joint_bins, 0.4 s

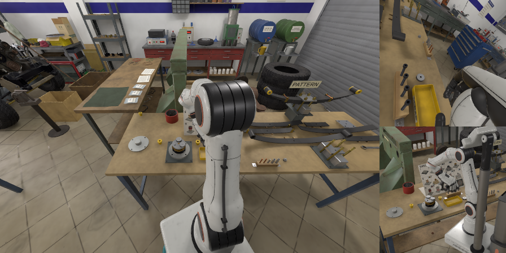R joints 14 15 109 -55 105 116, 426 -188 114, 1 0 -100, -91 -41 -1, 23, tips 23 35 154, 24 98 156, 8 62 105, -14 57 94, -31 55 85. Torso joints 508. Base. Camera 16 121 720, 66 -31 -69, -42 -91 0

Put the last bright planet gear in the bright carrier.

150 138 114 138 145 146 45 128 128 128 128 128 128 128 128 128 128 128 128 128 128 128 128 128 128 128
